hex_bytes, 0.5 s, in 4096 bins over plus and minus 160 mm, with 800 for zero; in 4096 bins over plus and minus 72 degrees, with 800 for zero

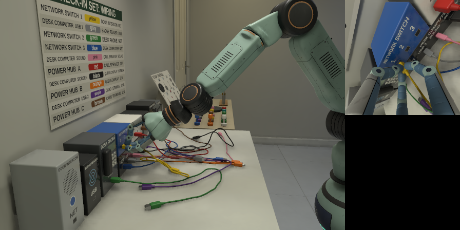R -137 277 817, -81 57 14, 56 82 -10, 6, tips 0 -6 144, 13 6 146, -12 5 146. Base. Camera 381, 0 22 98, 100 1 0

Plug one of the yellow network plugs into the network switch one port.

7F07CF818800800800C8F8008407CD7AF7F47948487E479A800800800
